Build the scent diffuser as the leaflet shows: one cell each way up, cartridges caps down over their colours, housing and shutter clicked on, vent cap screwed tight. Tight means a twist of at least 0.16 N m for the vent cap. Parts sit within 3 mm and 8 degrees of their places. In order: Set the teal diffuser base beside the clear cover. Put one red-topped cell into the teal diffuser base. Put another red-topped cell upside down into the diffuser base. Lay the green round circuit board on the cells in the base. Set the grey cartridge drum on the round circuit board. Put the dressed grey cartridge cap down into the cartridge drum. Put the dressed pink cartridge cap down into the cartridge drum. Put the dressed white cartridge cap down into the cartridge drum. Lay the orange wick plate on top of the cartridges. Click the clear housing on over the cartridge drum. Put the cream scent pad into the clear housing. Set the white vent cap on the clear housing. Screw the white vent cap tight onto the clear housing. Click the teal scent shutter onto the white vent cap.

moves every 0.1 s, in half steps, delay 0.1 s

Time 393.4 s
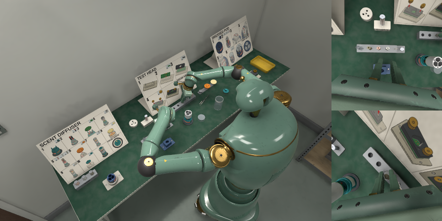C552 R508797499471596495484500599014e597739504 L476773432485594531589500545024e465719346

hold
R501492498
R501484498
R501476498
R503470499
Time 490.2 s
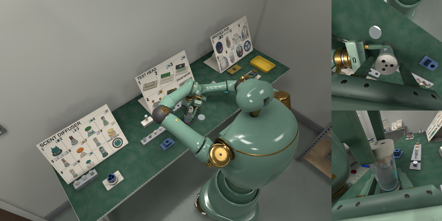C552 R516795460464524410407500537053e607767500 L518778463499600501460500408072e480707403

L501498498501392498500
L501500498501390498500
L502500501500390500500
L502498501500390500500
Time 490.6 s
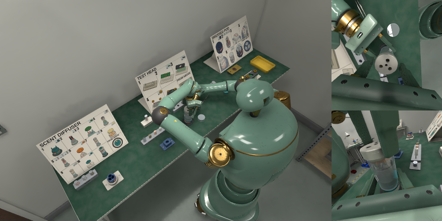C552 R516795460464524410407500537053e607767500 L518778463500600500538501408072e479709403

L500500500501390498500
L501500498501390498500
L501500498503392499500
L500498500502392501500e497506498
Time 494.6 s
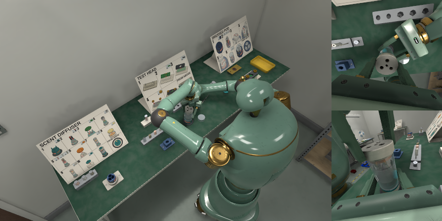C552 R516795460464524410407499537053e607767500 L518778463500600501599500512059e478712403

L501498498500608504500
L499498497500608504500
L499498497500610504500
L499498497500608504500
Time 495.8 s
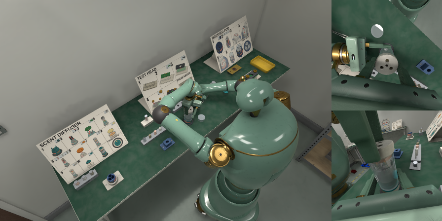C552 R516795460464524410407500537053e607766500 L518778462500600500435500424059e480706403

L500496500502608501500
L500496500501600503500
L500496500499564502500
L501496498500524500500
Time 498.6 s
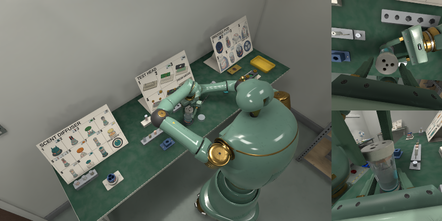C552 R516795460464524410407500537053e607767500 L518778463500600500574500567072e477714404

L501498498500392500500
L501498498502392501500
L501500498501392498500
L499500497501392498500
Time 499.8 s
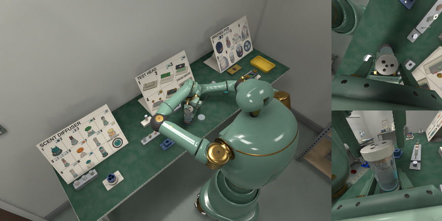C552 R516795460464524410407500537053e607767500 L518778463499600500413499549072e476723404

L500500500500502500474
hold
hold
hold
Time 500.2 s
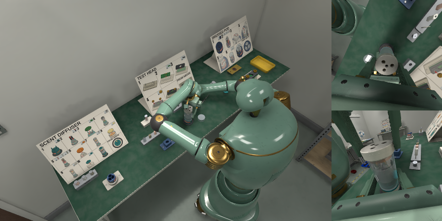C552 R516795460464524410407500537053e607767500 L518778463499600500413499550059e476723404

L501498498500508500500
L503498499500544500500
L503498499500584500500
L503498499499604502500
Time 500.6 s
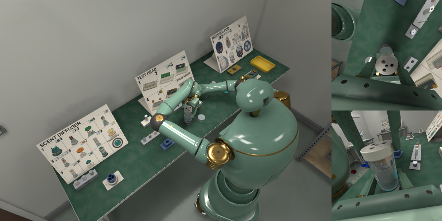C552 R516795460464524410407499537053e607767500 L518778463499600501433499574059e476721404

L503498499499608502500
L503498499499610502500
L503498499499610502500
L503498499499608502500
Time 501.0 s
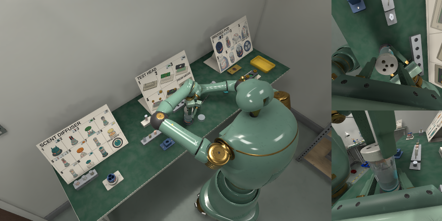C552 R516795460464524410407499537053e607767500 L518778463499600501506499600059e477717404

L504498498499610502500
L504498498499610502500
L502498497499610502500
L502498497499608502500
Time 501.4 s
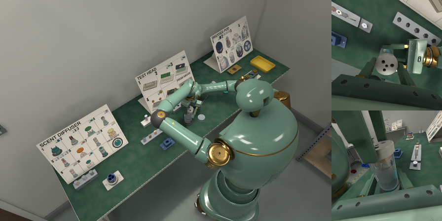C552 R516795460464524410407499537053e607767500 L518778463500600501576499565059e477714403

L502498497498608503500
L502498497498608503500
L502498497498608503500
L500498496498610503500
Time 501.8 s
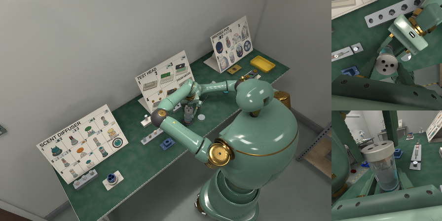C552 R517795460464524410407499537053e607767500 L518778463501600501600500492059e478712403

L500498496498610503500
L499498497500608504500
L499496497500608504500
L499496497500610504500
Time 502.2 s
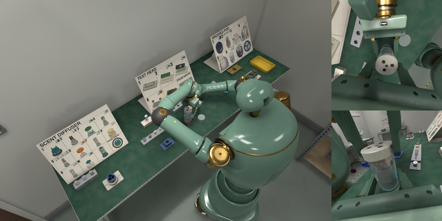C552 R516795460464524410407499537053e607766500 L518778463501600500564499423059e479709403

L499496497501608505500
L499496497502608504500
L500496500501610503500
L500496500501608503500
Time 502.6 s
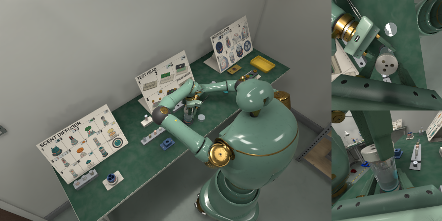C552 R516795460464524410407499537053e607766500 L518778462499600500489500401059e480707403

L500496500500608500500
L500496500500608500500
L500496500499608502500
L500496500501608503500
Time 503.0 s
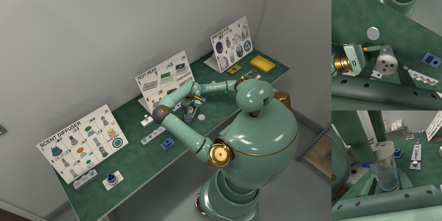C552 R516795460464524410407500537053e607767500 L518778463499600500421500438059e481706403

L501496498499602502500
L501496498499566502500
hold
L500496500500504500500
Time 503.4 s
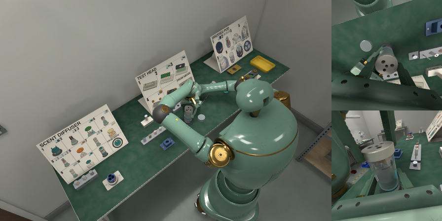C552 R516795460464523410407500537053e607767500 L518779463499600501402499483059e481705403

hold
hold
hold
hold
L501498498500500500513
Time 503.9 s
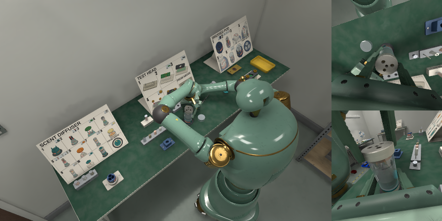C552 R516795460464523410407500537053e607767500 L518778463500600500401500483059e481705403

L501498498500492500500
L501500498500456500500
L501500498500416500500
L501500498500394500500
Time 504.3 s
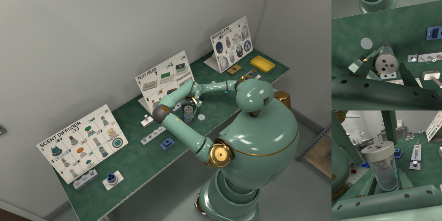C552 R516795460464524410407500537053e607767500 L518778463500600500411500454072e480705403

L501500498500390500500
L501500498501392498500
L503500499503392499500
L500498500503392499500
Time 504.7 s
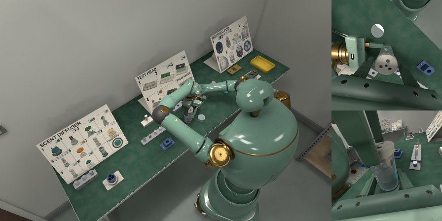C552 R516795460464524410407500537053e607767500 L518779463499600500472500404072e480707403

L500498500501392498500e499504502
L501500498501390498500
L501500498501390498500
L500500500501392498500
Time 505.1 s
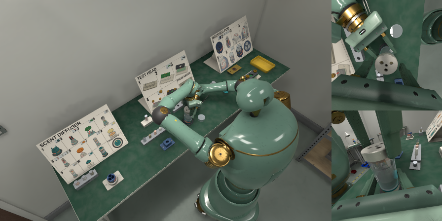C552 R516795460464524410407500537053e607766500 L518779463499600500549501413072e479708403

L500498500501392498500
L501498498501392498500
L501500498500392500500
L502500501500392500500
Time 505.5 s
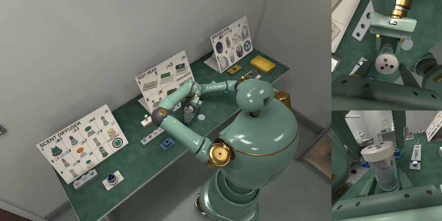C552 R516795460464524410407500537053e607766500 L518778463499600500597501474072e478711403

L502498501501392498500
L500498500503392499500
L499498497500392500500
L501500498500390500500
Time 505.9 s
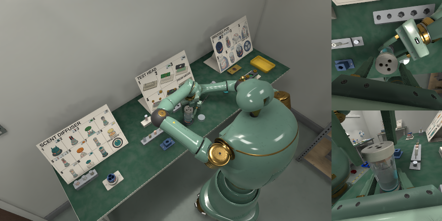C552 R516795460464524410407500537053e607766500 L518778463499600500586500551072e478713404

L501500498501390498500
L501500498501392498500
L499500497501392498500
L500500500500392500500
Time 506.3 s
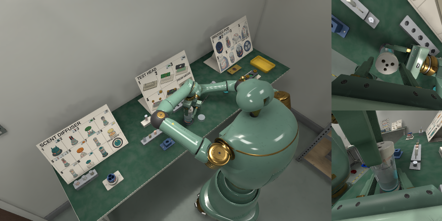C552 R516795460464524410407500537053e607766500 L518779463500600501523500597072e477717404

L500498500500392500500
L501498498501392498500
L501498498501390498500e497512498
L499500497501392498500
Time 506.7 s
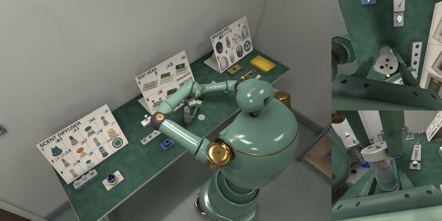C552 R516795460464524410407500537053e607766500 L518778463500600500447499585072e476720404

L500500500500398500500
L501500498500436500500
L503500499500476500500
L501498498
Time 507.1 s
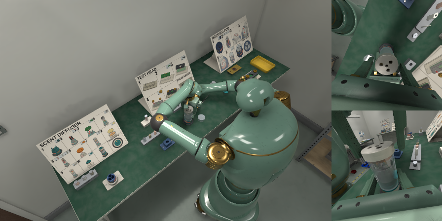C552 R516795460464524410407500537053e607766500 L518779463499600500413499549072e476723404

hold
L501498498500500500474
hold
hold
hold
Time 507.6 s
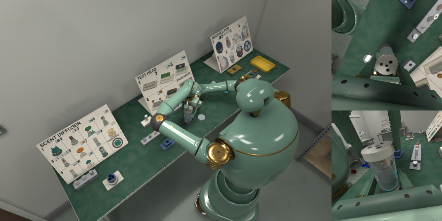C552 R516795460464524410407500537053e607766500 L518778463499600500413499549059e476722404

L501500498500508500500
L500500500500544500500
L500500500500584500500
L500500500499602502500
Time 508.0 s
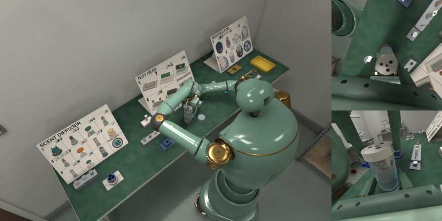C552 R516795460464524410407500537053e607766500 L518778463499600500426499567059e476721404

L501498498499606502500
L501498498499606502500
L501498498499606502500
L501498498499606502500
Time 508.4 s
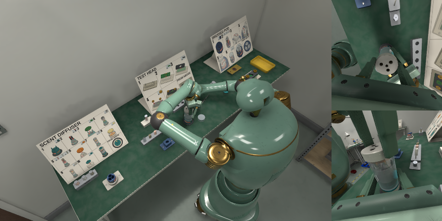C552 R516795460464524410407500537053e607766500 L518779463500600501494499600059e477717404

L501498498499606502500
L501498498499606502500
L502498497499606502500
L502498497498606503500
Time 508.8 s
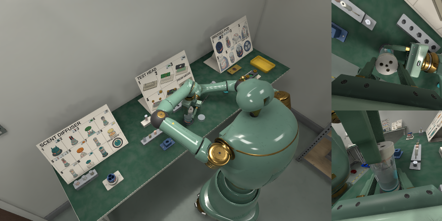C552 R516795460464524410407499537053e607766500 L518779463500600501566499575059e477714403

L502498497498606503500
L501498498498606503500
L501498498498606503500
L499498497500606504500
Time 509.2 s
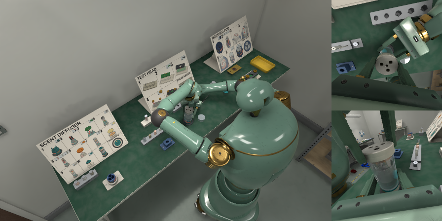C552 R517795460464524410407499537053e607766500 L518779463500600501600499508059e478712403

L499498497500606504500
L499498497500606504500
L499498497500598504500
L499498497501564503500
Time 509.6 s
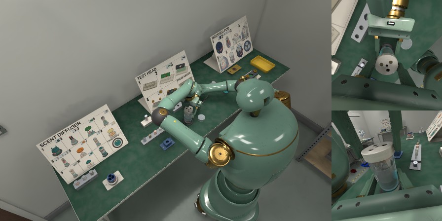C552 R516795460464524410407499537053e607766500 L518779463501600500577499436059e479709404

hold
hold
L500498500
L500498500501502503521
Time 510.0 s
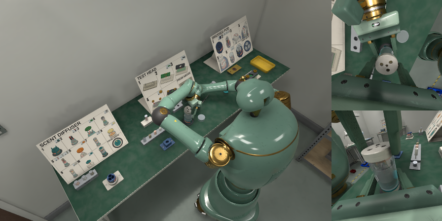C552 R516795460463524410407499538053e608766500 L518779463500600500564499423059e479709404

hold
hold
hold
hold
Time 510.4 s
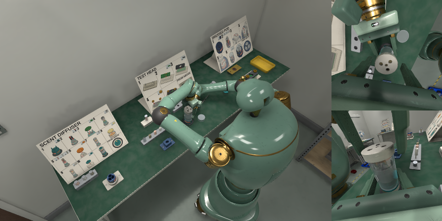C552 R516795460464524410407500537053e607766500 L518779463499600500563500423080e479709404

hold
R501498498500500500532
hold
hold
R500500500
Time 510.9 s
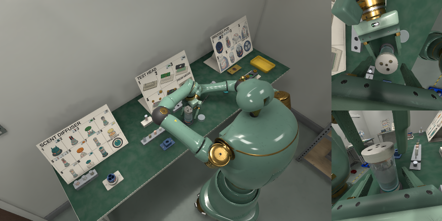C552 R516795460464524410407500537085e607766500 L518779463499600500563500423080e479709404

hold
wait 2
R508490514 L501482498
R516484532 L498466496503496499500
R525478552503504499500 L486468487504486498500
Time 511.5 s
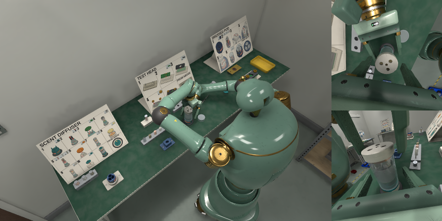C552 R517794462464524410407500537085e608765501 L518776463499600500564501423080e479707402

R531476562505508496500 L474482478505474496500
R535484555508518493500 L467490474506466494500
R538496543512526491500 L465492473507466495500
R541502538514530487500e586478527 L467492474507466495500
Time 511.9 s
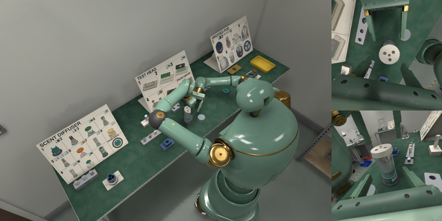C552 R524790474456529415411501546085e621762506 L512773458502600505577501437080e474707393

R540504535514532487500 L464492474507464495500
R540504535516532488500 L462492473507464495500
R540504535514532487500 L464492474509466496500
R540502535513534486500 L465492473509466496500
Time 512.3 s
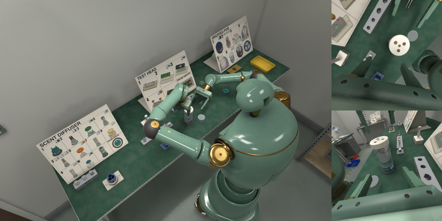C552 R532791482441542431425502566085e638756510 L504771453504599511591501459080e469709381

R543504534513532486500 L462492473508464498500
R542502536513532486500 L462492473508464498500
R542504536509532484500 L462492473508466498500
R543502534507532483500 L462494473508466498500
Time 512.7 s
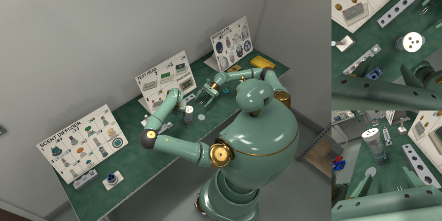C552 R541792489431554451443502582085e652749510 L496770448502598519599501484080e466712370

R544504535508532482500 L462494473509464501500
R544504535508532482500 L462492473509464501500
R544504535506532482500e538460494 L462492473509466501500
R544504535504532481500e535464492 L461492472509466501500e501502454
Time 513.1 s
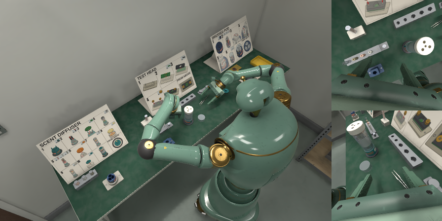C552 R550793497430565471465503593085e661741509 L488768442497597526599501510080e464714359

R546502536505534480500 L461492472508466502500
R547502534505534480500 L462492473508466502500
R547504534504534481500 L464492474508468502500
R546502536503534483500 L473494479506474501500
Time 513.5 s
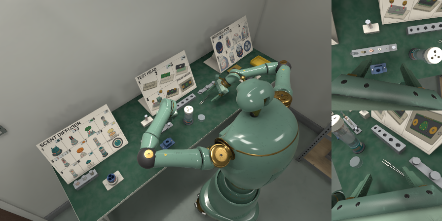C552 R560794505435575490489503599085e668737507 L480767436489595530594500535080e465715350

R547502534501532482500 L482496487503484502500
R550502534500532479500 L491498495502492501500
R550504534498534480500
R548504533498534480500
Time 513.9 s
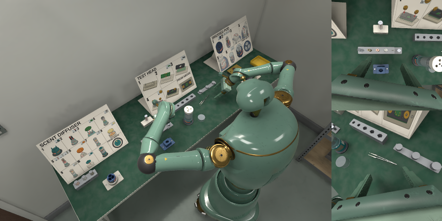C552 R570795512445583505513502599085e673735504 L477766434485594531590500545080e465716348

R549502531495532481500
R549502531495532481500
R549502531495532481500
R550502529494532483500
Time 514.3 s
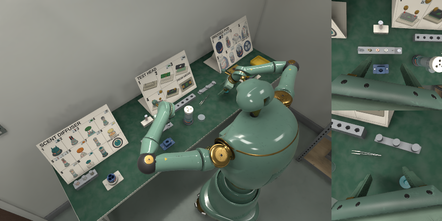C552 R581795519459590514537502593085e675734503 L477766434485594531590500544080e465716348

R548502528494532483500
R542508527493528484500
R534516522494522487500e496494502
R520518514496514491500
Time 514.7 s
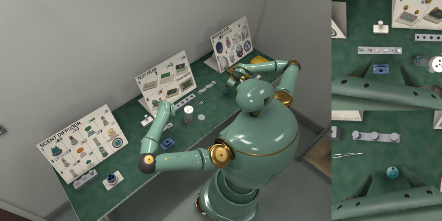C552 R590797525473595517556501583085e676733503 L477766434485594531590500544080e465716348

R506512506500506496500
R500508500
hold
hold
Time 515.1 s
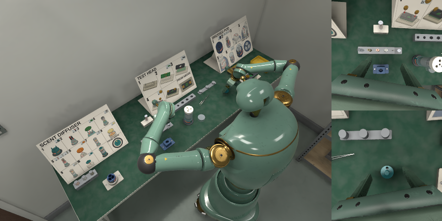C552 R592799526477596518560500580085e675733503 L477766434485594531590500544080e465716348

hold
R500498500500500500460
R500498500500500500460
R500498500500500500460
R501500498500500500483
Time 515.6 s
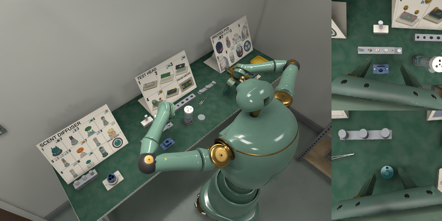C552 R591799526477596518560500580045e675733503 L477766434485594531590500544080e465716348

hold
hold
hold
hold
R501510498
